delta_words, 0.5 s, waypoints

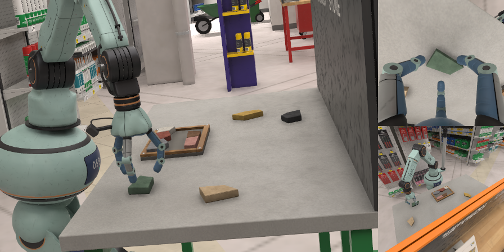R -176 435 1396, 0 100 0, 21 0 98, 72, tips 0 -44 147, 38 22 147, -38 22 147. Base. Camera 485, -3 24 97, 99 13 0

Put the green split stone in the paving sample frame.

R right 4 down 23 tipaway 0 open 1t500500500i500500500m500500500
